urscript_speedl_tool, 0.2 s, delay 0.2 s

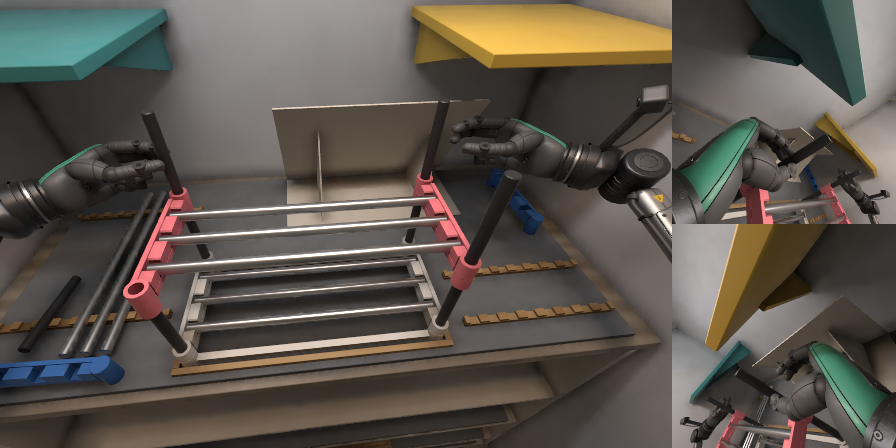R 202 230 428, -99 3 -10, -10 1 99, 28, tips 15 25 124, 24 68 126, 6 68 125, -10 40 66, -21 40 59. L -255 240 377, 99 2 11, 11 0 -99, 11, tips 18 -34 124, 24 -60 126, 7 -60 125, -10 -43 56, -22 -42 51. Base. Head -6 40. Camera 506, 0 69 72, 100 -1 0

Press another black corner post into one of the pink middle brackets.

speedl(in_tool([0.000, 0.000, 0.000, 0.00, 0.00, 0.00]), a=5) # right
rq_move(182) # right
set_thumb([0.000, 0.000, 0.000]) # right
set_index([0.000, 0.000, 0.000]) # right
set_middle([0.000, 0.000, 0.000]) # right
set_ring([0.000, 0.000, 0.000]) # right
set_little([0.000, 0.000, 0.000]) # right
speedl(in_tool([0.000, 0.000, 0.000, 0.00, 0.00, 0.00]), a=5) # left
rq_move(191) # left
set_thumb([-0.009, 0.047, 0.001]) # left
set_index([0.000, -0.039, 0.000]) # left
set_middle([-0.002, -0.035, 0.003]) # left
set_ring([0.001, 0.011, 0.012]) # left
set_little([-0.001, 0.005, 0.014]) # left
set_base([0.000, 0.000, 0.00])
set_head([0.00, 0.00])
